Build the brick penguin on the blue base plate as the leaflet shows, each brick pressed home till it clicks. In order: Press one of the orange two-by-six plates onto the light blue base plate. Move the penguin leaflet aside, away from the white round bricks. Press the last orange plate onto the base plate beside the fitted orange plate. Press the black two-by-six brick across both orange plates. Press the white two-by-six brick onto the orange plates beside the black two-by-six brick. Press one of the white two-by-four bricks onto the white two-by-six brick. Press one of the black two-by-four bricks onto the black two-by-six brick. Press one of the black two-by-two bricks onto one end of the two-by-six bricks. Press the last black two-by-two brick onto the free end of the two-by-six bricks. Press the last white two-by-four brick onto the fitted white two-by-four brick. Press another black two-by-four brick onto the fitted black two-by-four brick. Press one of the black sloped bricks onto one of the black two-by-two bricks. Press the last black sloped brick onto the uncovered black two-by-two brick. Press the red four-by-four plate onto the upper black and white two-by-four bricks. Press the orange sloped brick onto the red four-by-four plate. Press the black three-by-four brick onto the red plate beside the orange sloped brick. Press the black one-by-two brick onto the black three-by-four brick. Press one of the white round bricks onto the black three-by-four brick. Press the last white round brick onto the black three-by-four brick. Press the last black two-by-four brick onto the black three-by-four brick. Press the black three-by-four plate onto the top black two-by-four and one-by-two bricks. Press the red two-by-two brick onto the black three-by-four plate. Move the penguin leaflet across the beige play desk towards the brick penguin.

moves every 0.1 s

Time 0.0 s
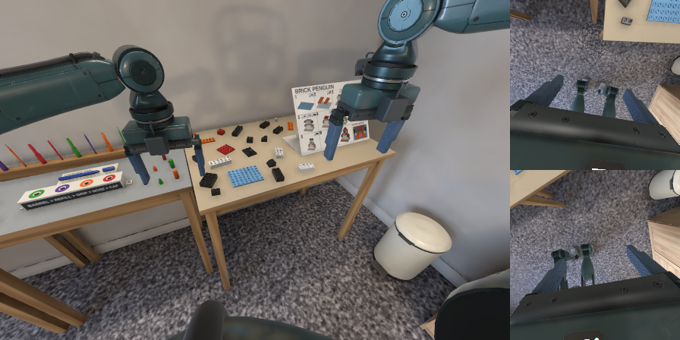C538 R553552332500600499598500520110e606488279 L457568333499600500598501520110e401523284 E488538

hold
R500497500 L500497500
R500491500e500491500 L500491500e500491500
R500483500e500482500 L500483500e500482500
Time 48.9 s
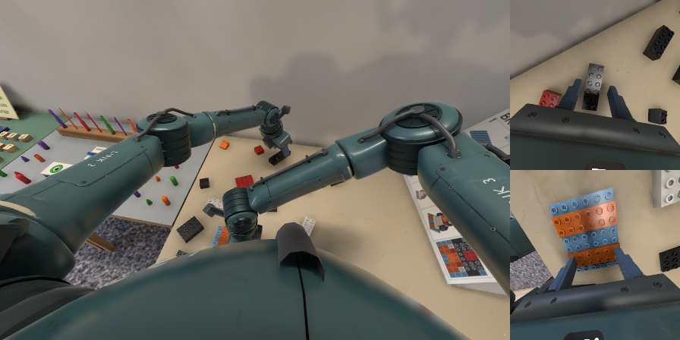C550 R495634296500600500520500598070e561544305 L528628385532592525562500422049e460558320 E510550

R500489500
R503478500 L499500501
R516473500500502500500 L499500500501500501500
R532476500500504500500
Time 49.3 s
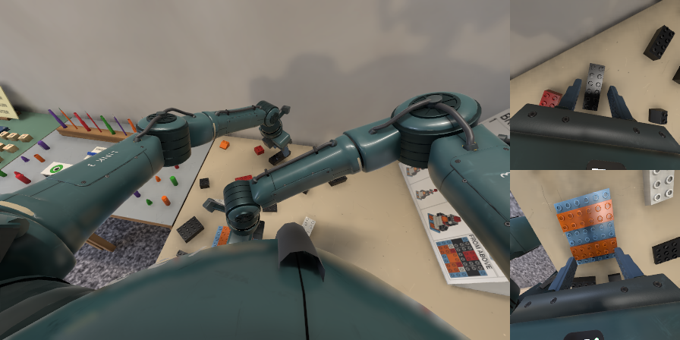C550 R498627295500600500521500598070e565539305 L528628385532592525562500422049e460558320 E510550

R546480501500508500500e544478493
R555484501501511500500e553479488
R560486501501513500500e557480482
R561486500500515499500
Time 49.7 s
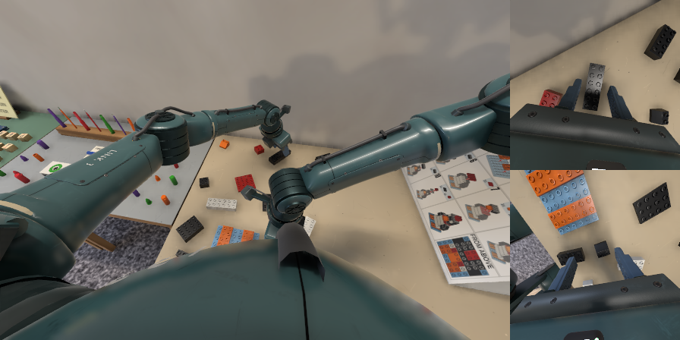C550 R520619296500600501535500594070e587530300 L528628385531592525562501422049e460557320 E510550

R560486501499517499500
R560487500499517500500
R560486500500516500500
R560486500500516499500e550488451
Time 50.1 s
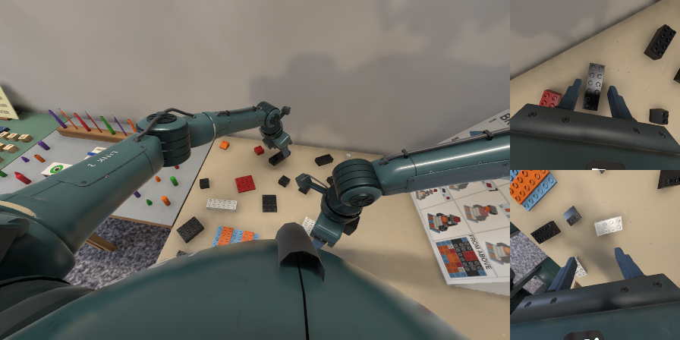C550 R545614296499600500557500582070e612525284 L528629385531592525562501422049e460558320 E510550

R560487501500516499500e545496446
R560487501500515499500e544505439
R560487500499513500500
R558487500500510500500
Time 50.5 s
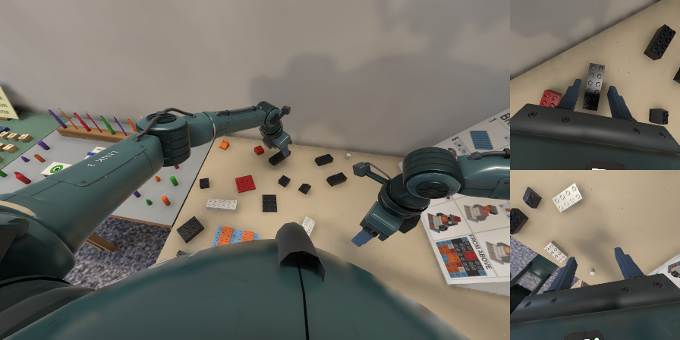C550 R570608296500600500573500568070e630525259 L528628385531592525562501422049e460558320 E510550

R550489500500506499500e518512451
R538491501500503499500
R522495501
hold
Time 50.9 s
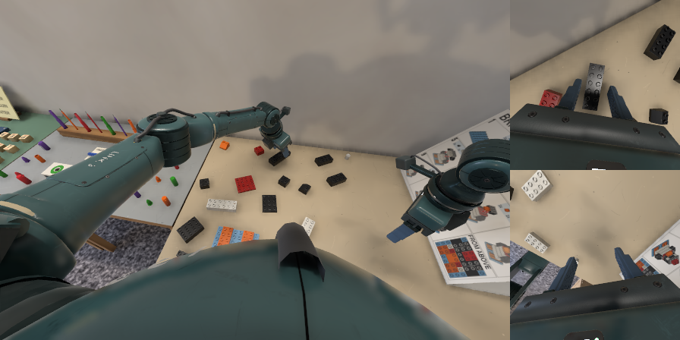C550 R587604296500600500577500564070e636530243 L528629385531592525562501422049e460558320 E510550

hold
hold
L500505501500498499500
L499511501500496498500
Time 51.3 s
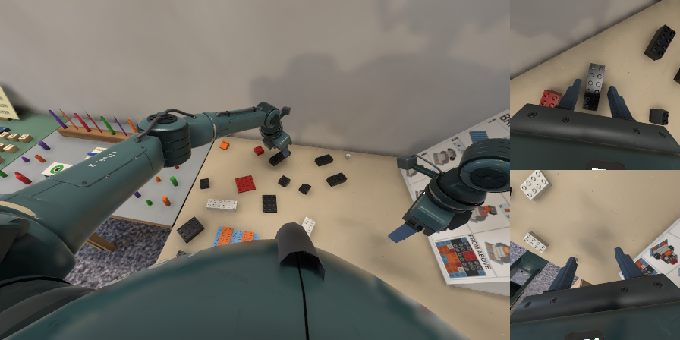C550 R587604297500600500577500564070e636529243 L528629386531591526563500422049e460558320 E510550

L499515500
L499515500
L500511500
L501507500
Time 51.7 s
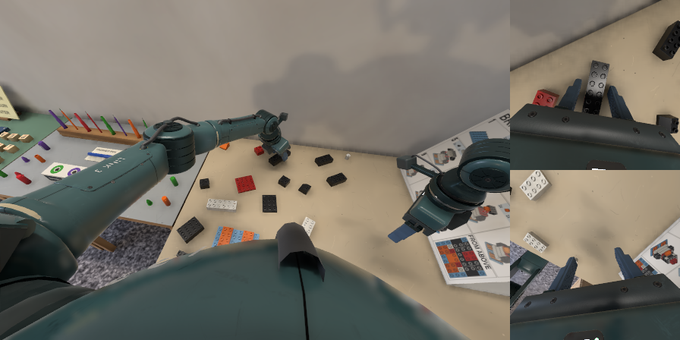C550 R587604296500600500577500564070e636529243 L527635386532591527565500424049e462562318 E510550

hold
L500501500
hold
L499500500500500500460
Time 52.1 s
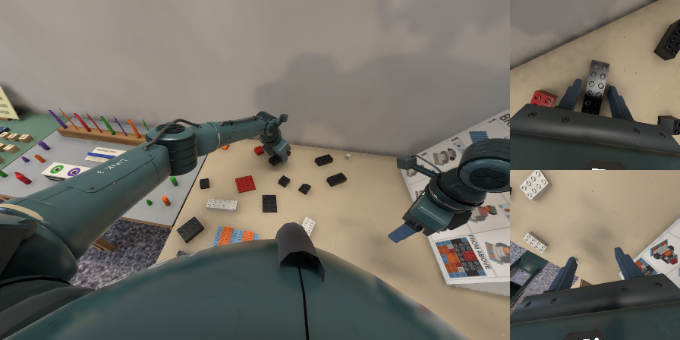C550 R587604296500600500577500564070e636529243 L528636386532591527565500424049e463562318 E510550

L499500500500500500460
L500500500500500500460
L500500500500500500461
hold
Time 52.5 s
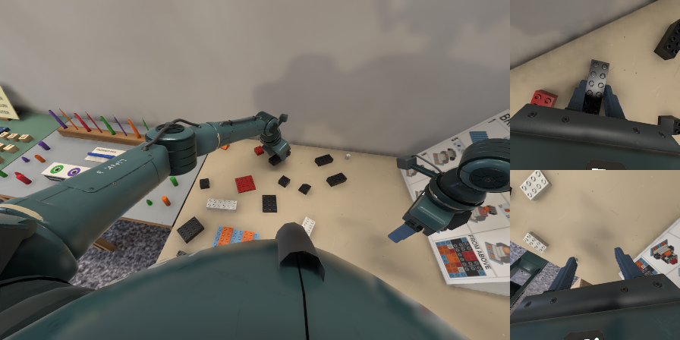C550 R587604296500600500577500564070e636529243 L528636386532591526565499424031e463562318 E510550

hold
L500497500
L500493500
L500486501
L500481500
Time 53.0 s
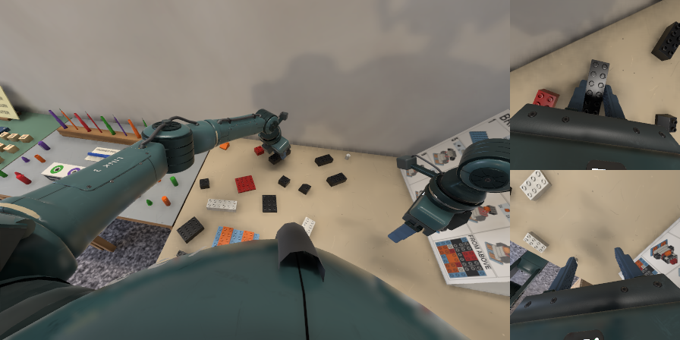C550 R587604296500600500577500564070e636529243 L528633386532591527565499424031e461561319 E510550

L500482500
L500491500
hold
hold
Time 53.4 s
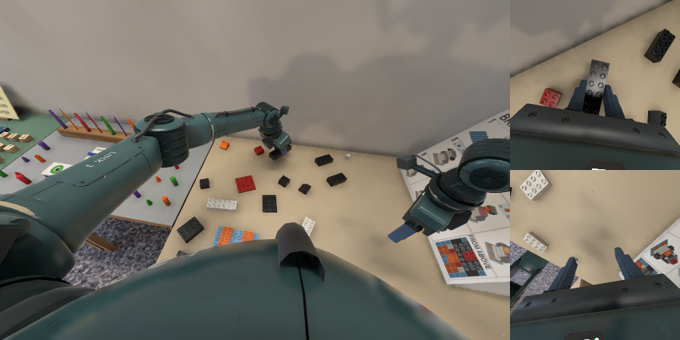C550 R587604296500600500577500564070e636529243 L528628386532591527565500424031e459558320 E510550

hold
L494494487500503500500
L486490472500506500500
L478491459500510500500e446488506
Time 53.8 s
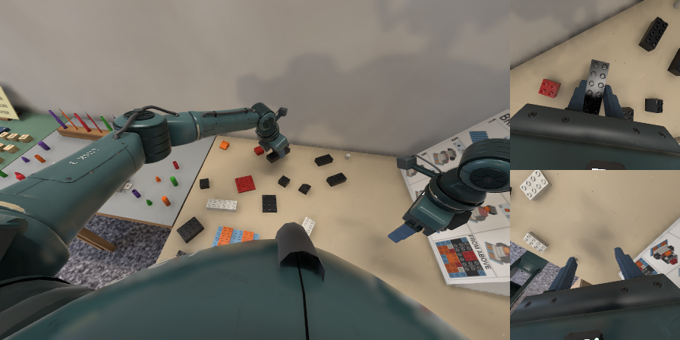C550 R587604296500600500577500564070e636529243 L525626380533591526562500421031e450557321 E510550

L476496451499514500500
L476499446499518501500
R500500500 L475499445500520501500
L474499444500522500500
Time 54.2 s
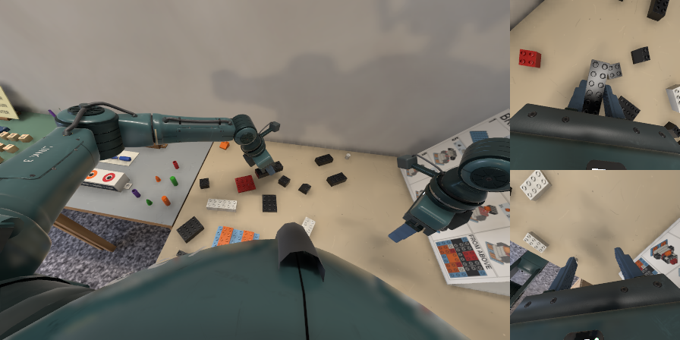C550 R587604296500600500577500564070e636529243 L513625355538591516538500407031e429554320 E510550

L475499445499522500500e460496488
L475500445499523500500e465493488
L475500445499523500500
L474500444500522500500
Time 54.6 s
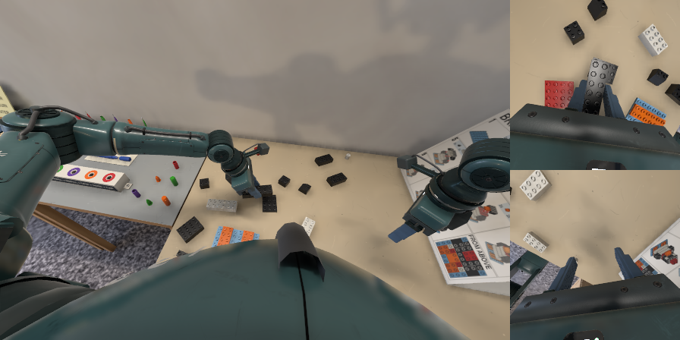C550 R587604296500600500577500564070e636529243 L503624332541591502506500400031e413552315 E510550

L473501445500520501500
L474501446499518500500
L475503448499515500500e474497483
L480508459500510500500e480499486
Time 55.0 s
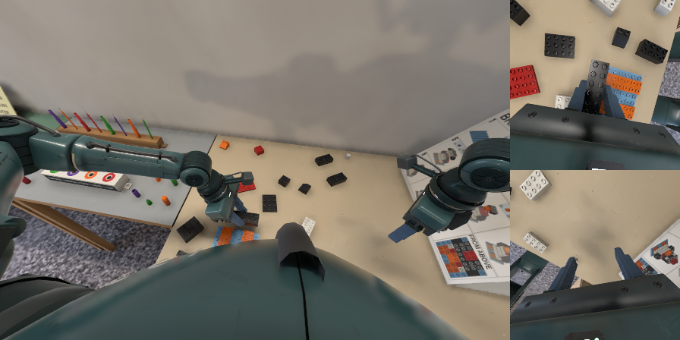C550 R587604296500600500577500564070e636529243 L492625310541591493482500402031e401551307 E510550

L486512472500505500500
L493511485499502500500
L498507495
L500503500
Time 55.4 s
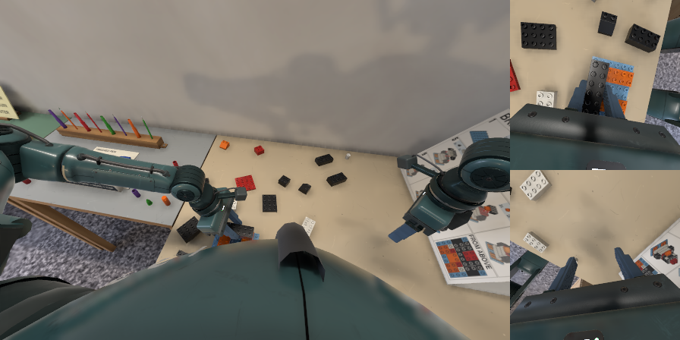C550 R587604296500600500577500564070e636529243 L490628304541591491480499402031e398552305 E510550

hold
hold
L500503500
L500507499500500501500
L500507499
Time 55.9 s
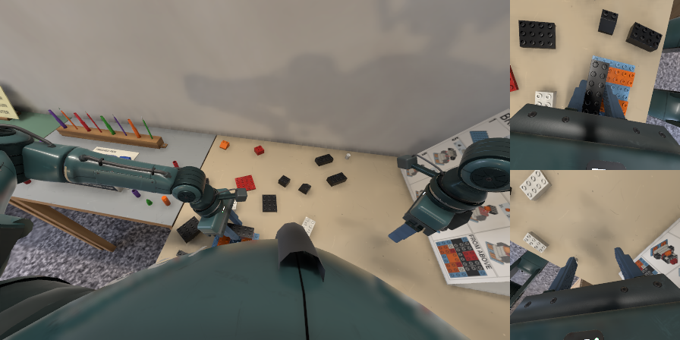C550 R587604296500600500577500564070e636529243 L490630304540591491480499402031e398553305 E510550

L500505500
hold
hold
L501505500500500500500
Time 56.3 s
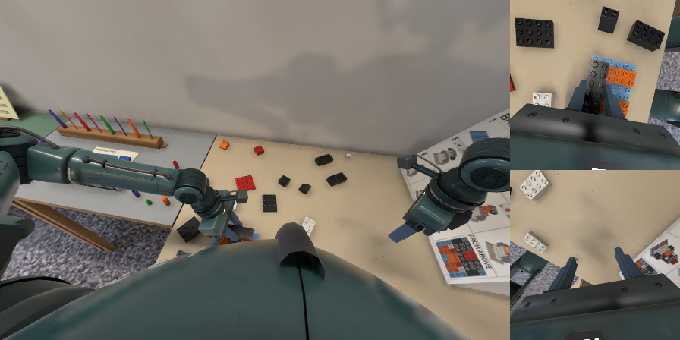C550 R587604296500600500577500564070e636529243 L490631304540591491480499402031e398554305 E510550

L502508499
L501510499499500500500
L501512500
L501511500
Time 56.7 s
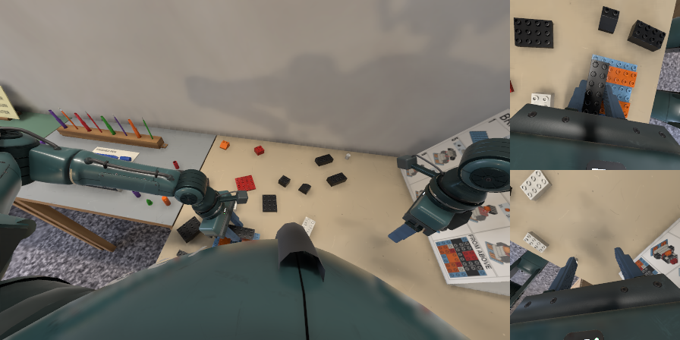C550 R587604297500600500577500564070e636529243 L490632304541591490479499402031e399554305 E510550

hold
L500506499
L499503499
hold
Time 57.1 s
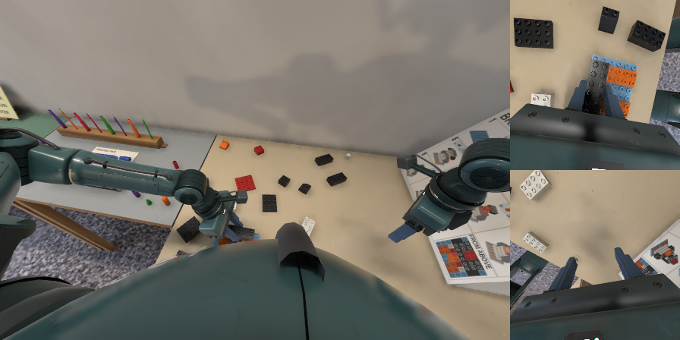C550 R587604296500600500577500564070e636529243 L490632304541591490479499402031e398554305 E510550

hold
L500501500500500501510
L500500500500500501508
L501499500500500500500
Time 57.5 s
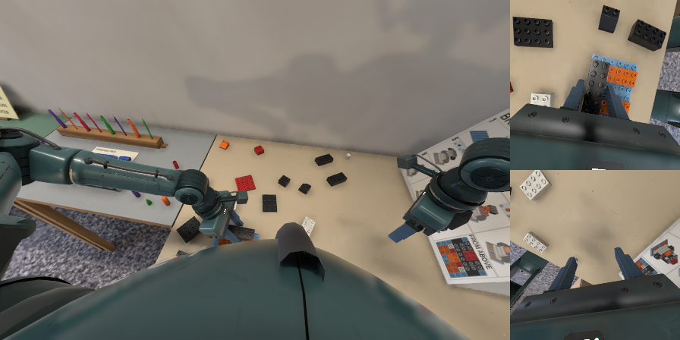C550 R587604296500600500577500564070e636529243 L490632304541591490480499402039e399554305 E510550

L500499500
hold
hold
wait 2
L500488500
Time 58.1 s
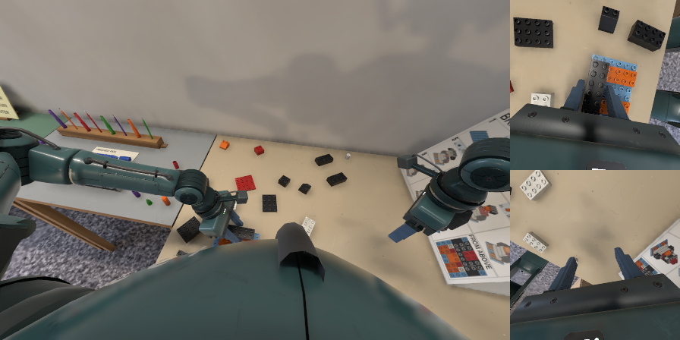C550 R587604296500600500577500564070e636529243 L490632304541591490480499402039e399554305 E510550

L499478502500498501500
L495479511501486504500
L490487520501473507540
L487494524500464509540e502496502
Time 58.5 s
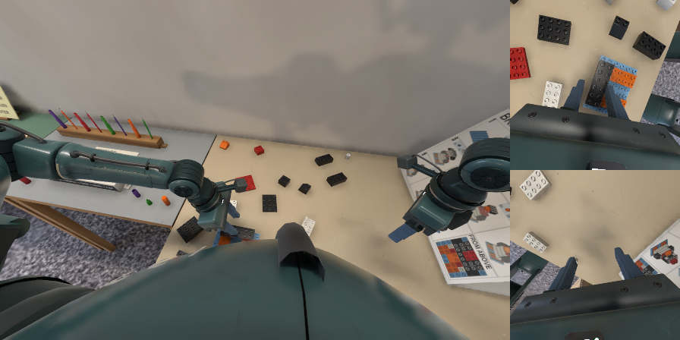C550 R587604296500600500577500564070e636529243 L488624308537593499499499400039e397551304 E510550

L486499524498461510540e506499505
L487501522497459511540
L488502519495458510540
L488502518494458509540
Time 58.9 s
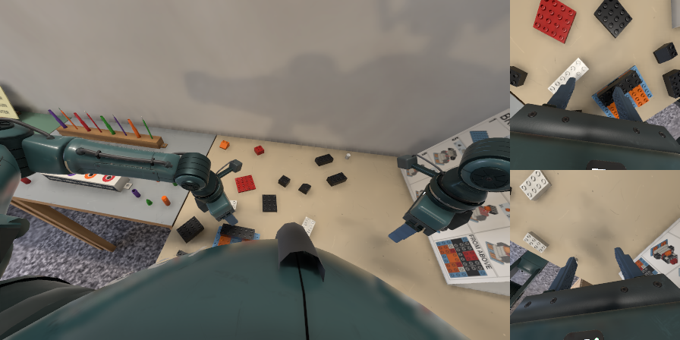C550 R587604296500600500577500564070e636529243 L482624318519598511555499417074e400552307 E510550

L488503518493458508536
L488503518492458507500
L488504517491460506500e508503505
L488509516492465504500e505502503
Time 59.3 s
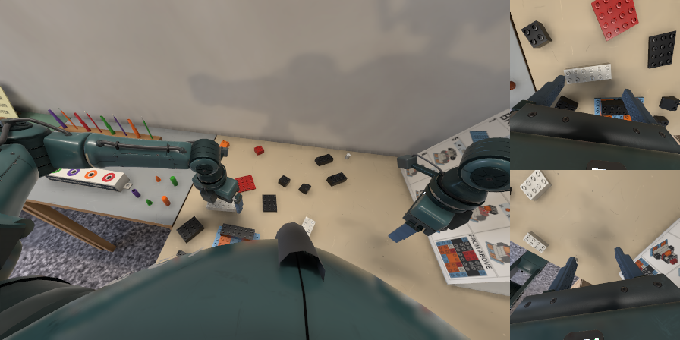C550 R587604296500600500577500564070e636529243 L477626325502600506593500463110e404554309 E510550

L490512515493472502500e504505501
L494509509496485501500e501503500
L498504503499495500500
hold
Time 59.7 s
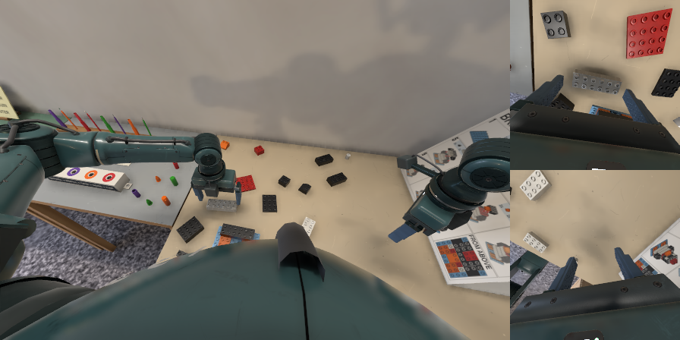C550 R587604296500600500577500564070e636529243 L474629330500600500599500489110e405555310 E510550

hold
L501505499500500500500
L502511498500499500500
L502514498
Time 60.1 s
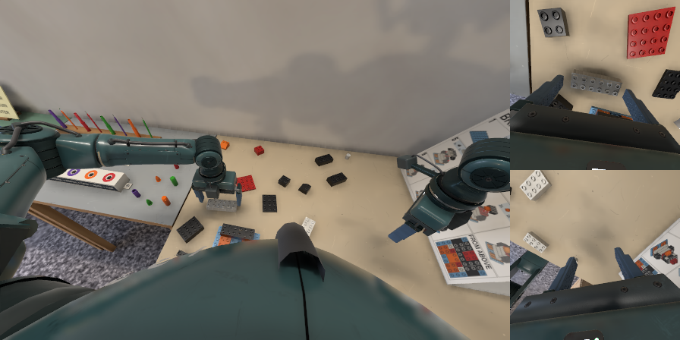C550 R587604296500600500577500564070e636529243 L475632329500600500599500490110e406556309 E510550

L501514499
L500511499
L499507500
hold
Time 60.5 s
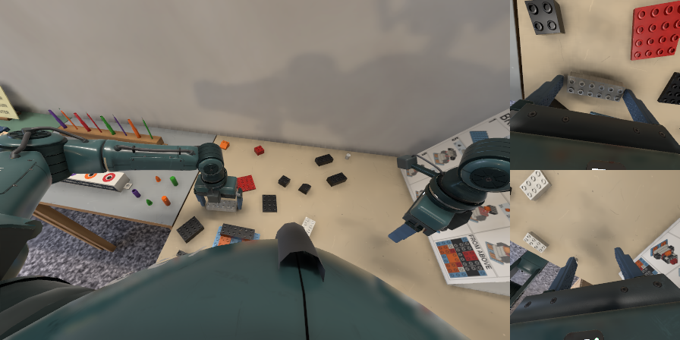C550 R587604296500600500577500564070e636529243 L475636329500600500599500490110e407559309 E510550

hold
L501500500500500500460
L500500500500499500460
L500500500500499500460
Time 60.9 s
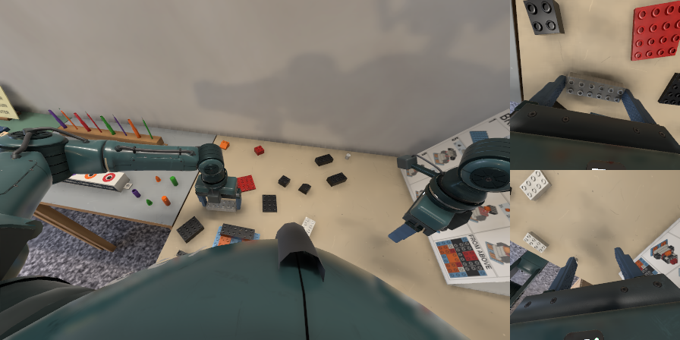C550 R587604296500600500577500564070e636529243 L475636329500600500600500490098e407559309 E510550

L500500500500500500460
L500500500500500500490
L500500500500500500490
L500499500500500500490
L500495500
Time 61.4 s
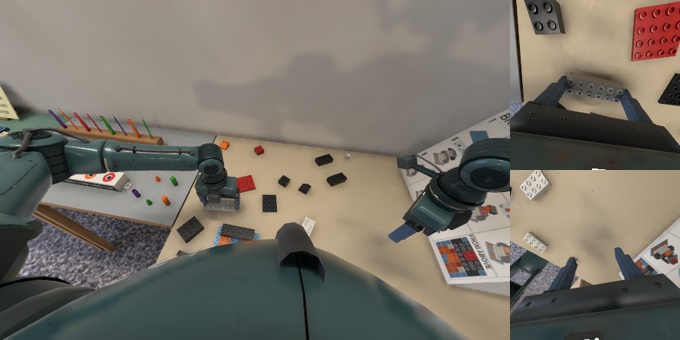C550 R587604296500600500577500564070e636529243 L475636329500600500600500491095e407559309 E510550

L500490500
L500483500
L500480500
L500486500
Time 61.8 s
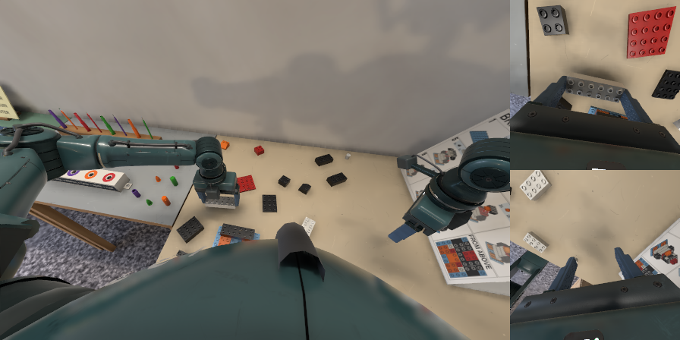C550 R587604296500600500577500564070e636529243 L475630329500600500600500491095e405556309 E510550

hold
hold
hold
L505492488500501500500
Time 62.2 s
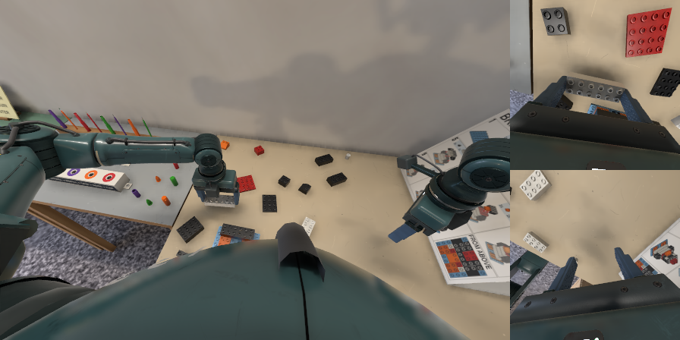C550 R587604296500600500577500564070e636529243 L475629328500600500600500491095e405556309 E510550

L511485473500502500500
L516485460500504500500e505498504
L519489453500506500500e511500507
L520492450500506500500
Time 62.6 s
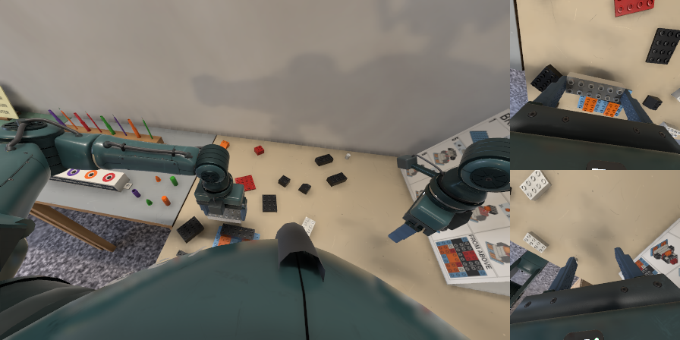C550 R587604296500600500577500564070e636529243 L481623314500600500599500485095e408555311 E510550

L520494451499506500500
L516501460499504500500
L511507473
L505508486
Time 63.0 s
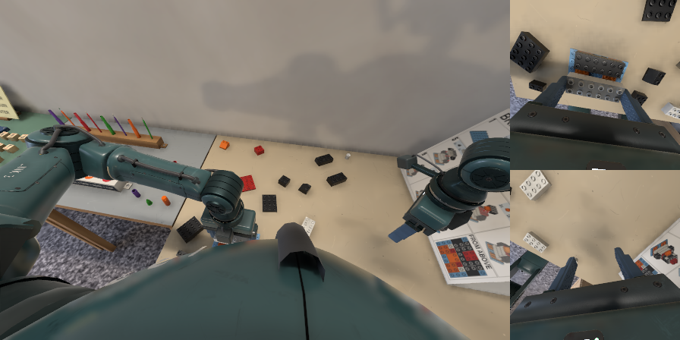C550 R587604296500600500577500564070e636529243 L488623296500600500598500480095e415560313 E510550

L501506495
hold
hold
hold
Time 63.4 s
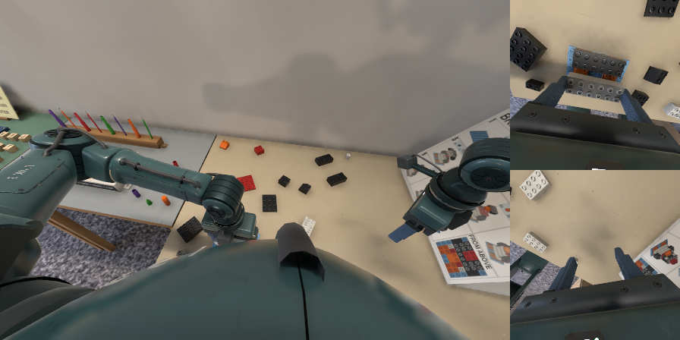C550 R587604296500600500577500564070e636529243 L488624296500600500598500480095e416561313 E510550

L500509501
L500518502499501501500
L500518502500501500500
L500512503502500499500
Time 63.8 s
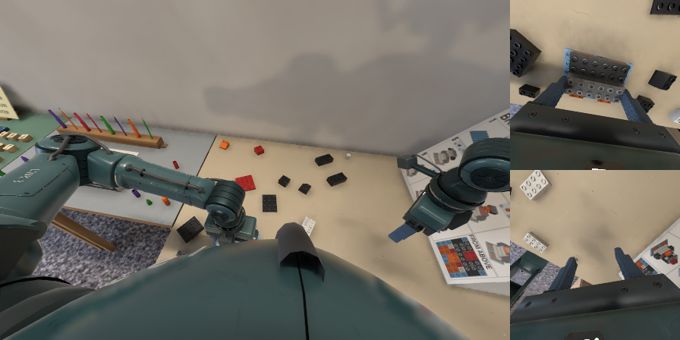C550 R587604296500600500577500564070e636529243 L488630296500600500598500479095e416564312 E510550

L499508501
L500506500
hold
hold
L500504500499500502500
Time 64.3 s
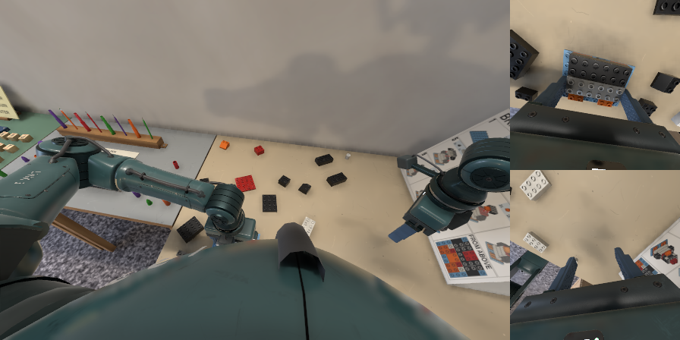C550 R587604296500600500577500564070e636529243 L488632297500600501598500479095e416565312 E510550

L500507500499500503500
L500508500499500504500
L500509500
L500509500499500496500
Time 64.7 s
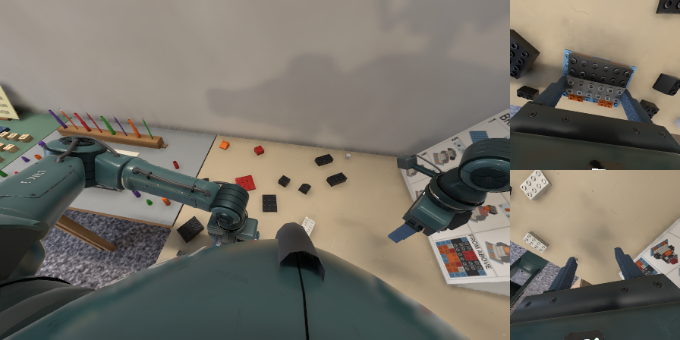C550 R587604297500600500577500564070e636529243 L488633297496600500598504479095e418565313 E510550

L500509500498500492500
L500508500498500493500
L500507500499500497500
L500507500500500500500e501500501
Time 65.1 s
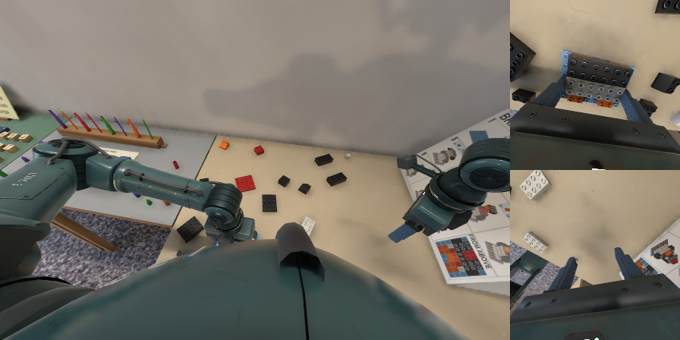C550 R587604297500600500577500564070e636529243 L488633297502600499598498479095e414565311 E510550

L500508500500500502500
L499508500500500503500
L499507500
L499504500
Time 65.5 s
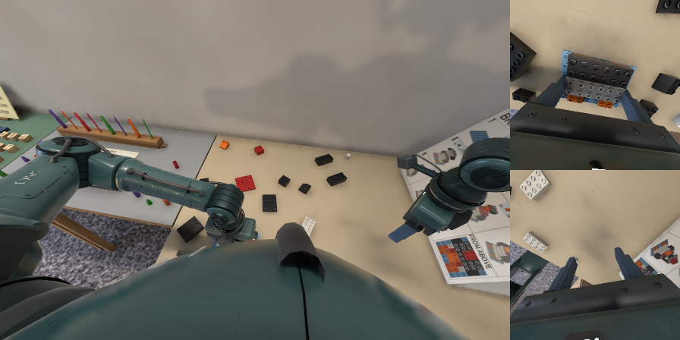C550 R587604297500600500577500564070e636529243 L488633297501600499598499479095e416565312 E510550

L499501500
L499500500
hold
hold
hold
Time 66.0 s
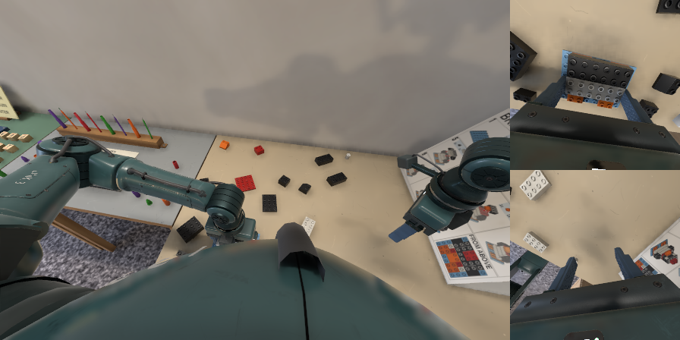C550 R587604296500600500577500564070e636529243 L488633297500600499598500479095e416565312 E510550

L500501500500500501510
L500501500500500501508
hold
hold
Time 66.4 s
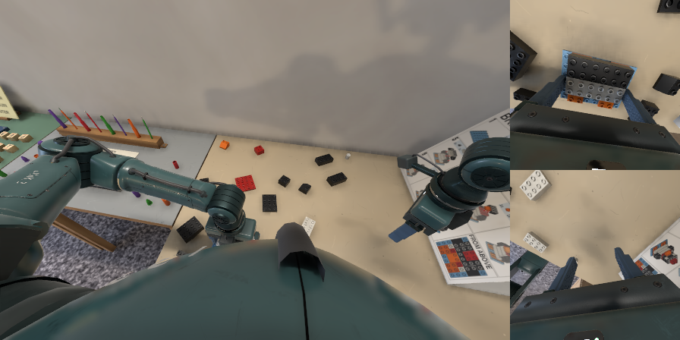C550 R587604296500600500577500564070e636529243 L488633297499600499598501479103e416565312 E510550

L500493500
L500481500
L500478500500500500467
hold
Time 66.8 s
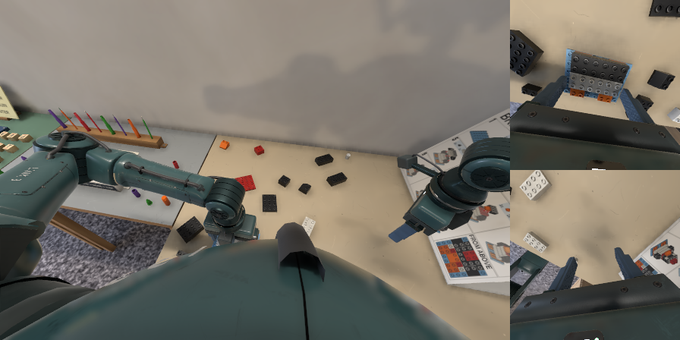C550 R587604296500600500577500564070e636529243 L488628297499600499598501479094e416562313 E510550

hold
L500500500
hold
hold
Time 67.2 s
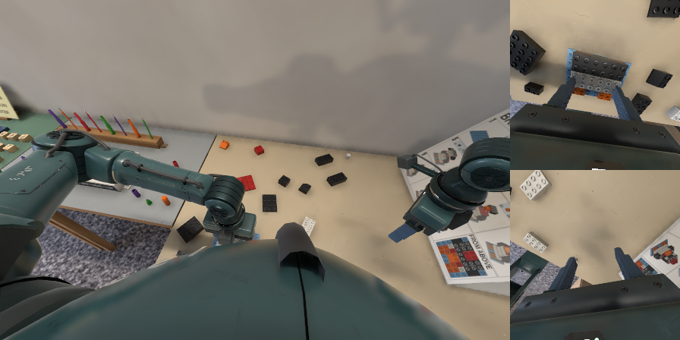C550 R587604296500600500577500564070e636529243 L488627297499600499598501479070e416562313 E510550

L500503500
L500508500501500499500
L500513500
L500516500
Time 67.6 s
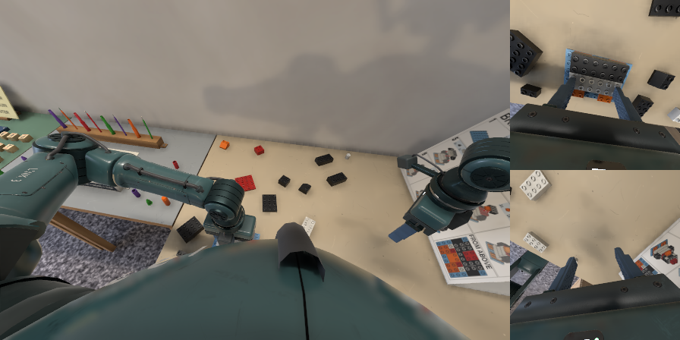C550 R587604296500600500577500564070e636529243 L488629297500600500598500479069e415563312 E510550

L499517500
hold
L499514500
L499508500
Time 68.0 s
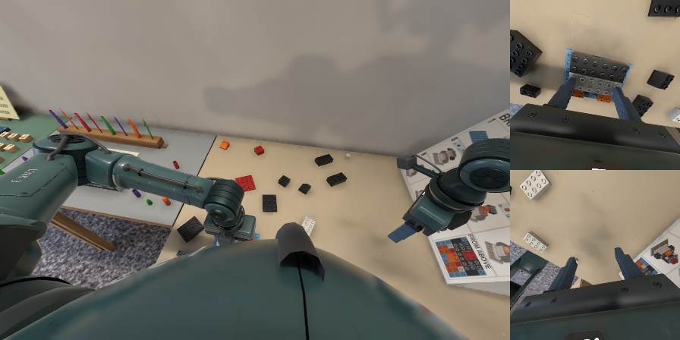C550 R587604297500600500577500564070e636529243 L488629297501600500598500479069e415563313 E510550

L499505500
hold
hold
hold
hold
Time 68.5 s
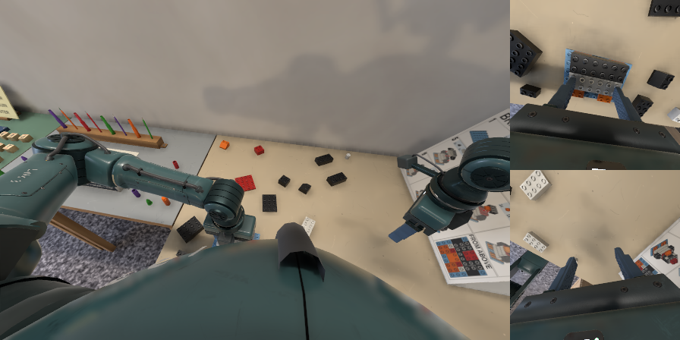C550 R587604297500600500577500564070e636529243 L488629297500600500598500479069e415563312 E510550

L500493500e502493503
L502482501
L517478504500502500500
L534483507499505500479
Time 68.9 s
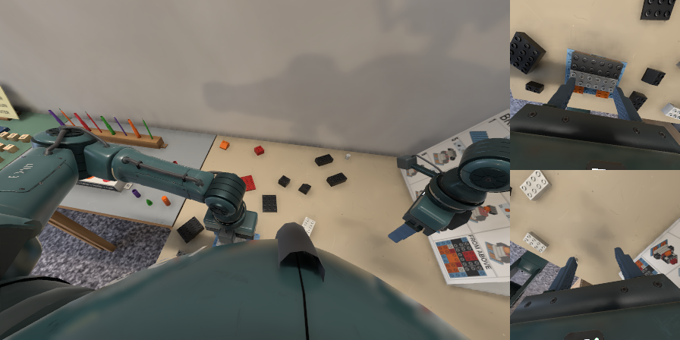C550 R587604297500600500577500564070e636529243 L491624297500600500598500478070e418561315 E510550

L549493511500508500500
L557502513500510500500
L560505513500511500500e560502509
L560505514500511500500e559500504
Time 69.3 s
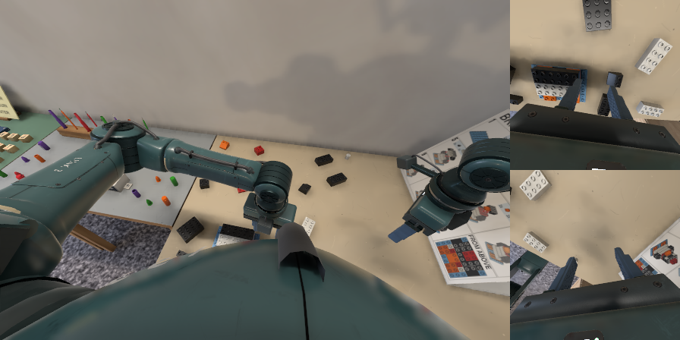C550 R587604296500600500577500564070e636529243 L513623303499600499594500465049e441562320 E510550

L560507514500511500500e557500499
L558509514500510499500e554502494
L546513511501506499500e542503492
L532514508501503499500
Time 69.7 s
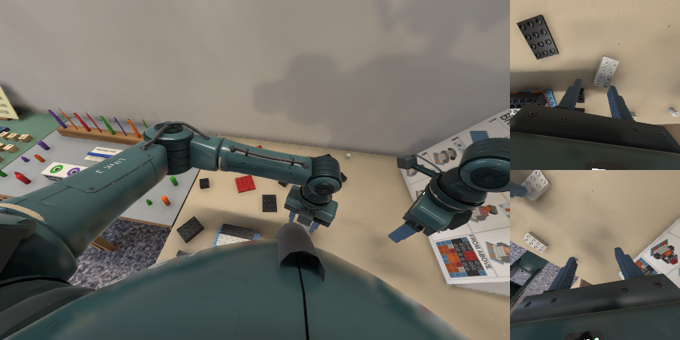C550 R587604296500600500577500564070e636529243 L534625308499600499588500453049e463562318 E510550

L516510505
L505504502
hold
hold
